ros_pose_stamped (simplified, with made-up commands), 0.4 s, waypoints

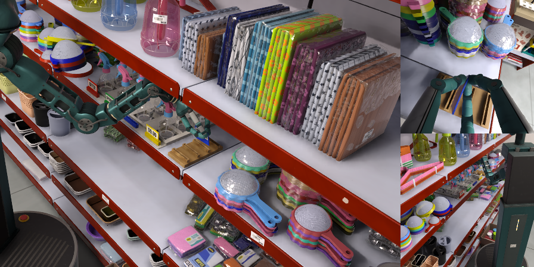R 735 138 460, 69 -24 -68, -52 -82 -24, 3, tips 0 -11 153, 8 4 152, -9 5 152. Base. Camera 940 -1126 1315, -14 82 -56, 96 25 12
pose: {position: {x: 0.7352, y: 0.1382, z: 0.4603}, orientation: {x: 0.865, y: -0.302, z: 0.402, w: 0.001}}
gripper: {position: 0.0033}
thumb: {thumb_x: 0.0000, thumb_y: -0.0108, thumb_z: 0.1529}
index: {index_x: 0.0075, index_y: 0.0044, index_z: 0.1519}
middle: {middle_x: -0.0090, middle_y: 0.0052, middle_z: 0.1524}
base: {forward: 0.0000, left: 0.0000, turn_left: 0.000}

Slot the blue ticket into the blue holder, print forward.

pose: {position: {x: 0.6554, y: 0.0853, z: 0.4567}, orientation: {x: 0.869, y: -0.296, z: 0.397, w: -0.004}}
gripper: {position: 0.0000}
thumb: {thumb_x: 0.0000, thumb_y: -0.0040, thumb_z: 0.1499}
index: {index_x: 0.0030, index_y: 0.0019, index_z: 0.1496}
middle: {middle_x: -0.0065, middle_y: 0.0038, middle_z: 0.1513}
base: {forward: 0.0003, left: 0.0000, turn_left: 0.000}
